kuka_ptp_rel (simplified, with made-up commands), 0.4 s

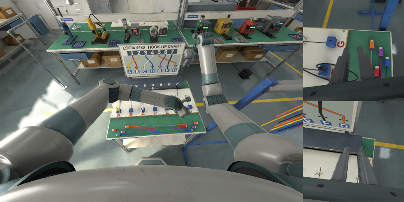R joints 51 13 -12 82 19 -102 7, 815 -273 1116, 46 3 -88, 7 -100 0, 19. L joints 66 1 -105 90 40 -38 38, 506 -281 925, 18 -65 -73, -96 -29 2, 19. Torso joints 880. Base. Head 0 54. Camera 130 -2 1595, 58 0 -82, 0 -100 0

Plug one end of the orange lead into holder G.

R: PTP_REL {A1 0.06, A2 -0.03, A3 -0.04, A4 0.03, A5 -0.03, A6 -0.09, A7 0.04}
L: PTP_REL {A1 -2.02, A2 -7.59, A3 -7.29, A4 -12.13, A5 5.80, A6 11.73, A7 -9.05}
